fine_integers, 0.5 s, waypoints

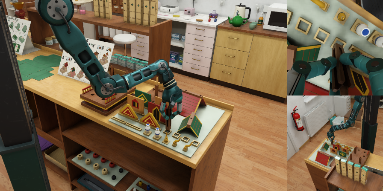R 523 -38 964, 1 0 -100, -52 85 -1, 11, tips 0 -6 151, 15 9 152, -15 9 152. Base. Camera 5 -866 1627, 36 79 -50, 91 -40 2
52337,-3755,96352,-8534,30184,-64,1059,0,-569,15094,1531,884,15185,-1508,871,15157,0,0,0

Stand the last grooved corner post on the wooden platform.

52905,1012,105466,-10643,29619,-56,0,0,155,14684,275,167,14530,-238,146,14500,-1,0,1
